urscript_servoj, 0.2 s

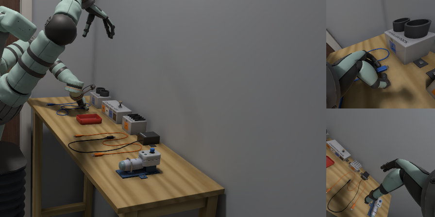R joints 162 61 -90 86 -110 119 -161, 457 -101 427, 0 0 -100, 100 0 0, 81, tips 13 -10 103, 18 89 104, 3 90 105. L joints 118 71 -121 110 -150 95 -35, 588 355 -2, 50 2 -87, 4 -100 0, 14, tips 15 -20 91, 14 -56 91, 5 -36 62. Torso joints 143. Base. Camera -113 -1581 614, 49 83 -27, 87 -49 9
servoj([2.8283, 1.0644, -1.5728, 1.5038, -1.9184, 2.0715, -2.8151]) # right
rq_move(0) # right
set_thumb([0.013, -0.010, 0.103]) # right
set_index([0.018, 0.089, 0.104]) # right
set_middle([0.003, 0.090, 0.105]) # right
servoj([2.0606, 1.2401, -2.1155, 1.9167, -2.6173, 1.6567, -0.6110]) # left
rq_move(212) # left
set_thumb([0.015, -0.020, 0.091]) # left
set_index([0.014, -0.056, 0.091]) # left
set_middle([0.005, -0.036, 0.062]) # left
set_torso([0.143])
set_base([0.000, 0.000, 0.0000])

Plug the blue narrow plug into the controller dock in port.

servoj([2.8299, 1.0640, -1.5730, 1.5029, -1.9186, 2.0727, -2.8160]) # right
servoj([2.0597, 1.2789, -2.1220, 1.9468, -2.6526, 1.6038, -0.6305]) # left
rq_move(210) # left
set_thumb([0.014, -0.020, 0.092]) # left
set_index([0.014, -0.057, 0.092]) # left
set_base([0.000, 0.000, -0.0004])
